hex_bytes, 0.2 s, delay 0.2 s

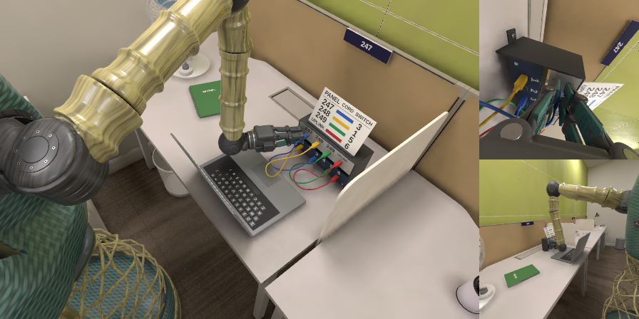R 209 780 741, 98 1 18, 1 -100 1, 11. Base. Camera 895, 1 78 63, 100 -1 0

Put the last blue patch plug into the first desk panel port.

80F8018118068087FDFFF800800800
